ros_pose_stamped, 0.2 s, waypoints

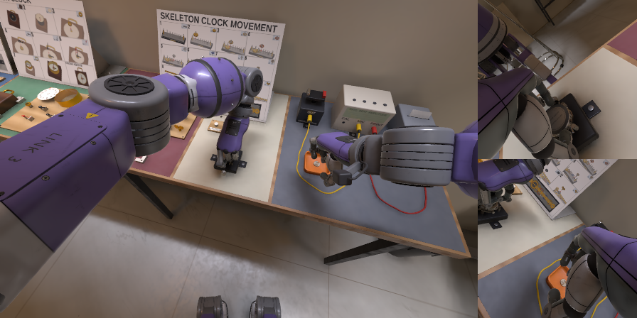R 395 -190 911, 0 0 -100, 98 18 0, 25, tips 17 20 107, 16 75 108, 7 44 74, -10 40 66. L 486 33 827, 0 0 -100, 95 -32 0, 29, tips 22 -17 107, 16 -76 107, 6 -45 63, -10 -43 56. Base. Camera 155 0 1307, 56 0 -83, 0 -100 0
right_pose: {position: {x: 0.3953, y: -0.1901, z: 0.9114}, orientation: {x: -0.642, y: -0.767, z: 0.000, w: 0.001}}
right_gripper: {position: 0.0245}
right_thumb: {thumb_x: 0.0167, thumb_y: 0.0196, thumb_z: 0.1065}
right_index: {index_x: 0.0163, index_y: 0.0747, index_z: 0.1078}
right_middle: {middle_x: 0.0066, middle_y: 0.0435, middle_z: 0.0743}
right_ring: {ring_x: -0.0099, ring_y: 0.0404, ring_z: 0.0658}
left_pose: {position: {x: 0.4859, y: 0.0329, z: 0.8269}, orientation: {x: 0.812, y: 0.583, z: -0.003, w: 0.001}}
left_gripper: {position: 0.0286}
left_thumb: {thumb_x: 0.0224, thumb_y: -0.0166, thumb_z: 0.1074}
left_index: {index_x: 0.0164, index_y: -0.0759, index_z: 0.1068}
left_middle: {middle_x: 0.0064, middle_y: -0.0446, middle_z: 0.0629}
left_ring: {ring_x: -0.0101, ring_y: -0.0426, ring_z: 0.0561}
base: {forward: 0.0000, left: 0.0000, turn_left: 0.000}

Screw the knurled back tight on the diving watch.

right_pose: {position: {x: 0.3951, y: -0.1901, z: 0.9115}, orientation: {x: -0.642, y: -0.767, z: 0.000, w: 0.001}}
right_thumb: {thumb_x: 0.0167, thumb_y: 0.0200, thumb_z: 0.1066}
right_index: {index_x: 0.0160, index_y: 0.0747, index_z: 0.1078}
right_middle: {middle_x: 0.0066, middle_y: 0.0435, middle_z: 0.0744}
right_ring: {ring_x: -0.0099, ring_y: 0.0404, ring_z: 0.0659}
left_pose: {position: {x: 0.4867, y: 0.0330, z: 0.8265}, orientation: {x: 0.813, y: 0.583, z: -0.001, w: 0.001}}
left_gripper: {position: 0.0315}
left_thumb: {thumb_x: 0.0204, thumb_y: -0.0146, thumb_z: 0.1074}
left_index: {index_x: 0.0155, index_y: -0.0770, index_z: 0.1068}
left_middle: {middle_x: 0.0064, middle_y: -0.0446, middle_z: 0.0649}
left_ring: {ring_x: -0.0101, ring_y: -0.0416, ring_z: 0.0571}
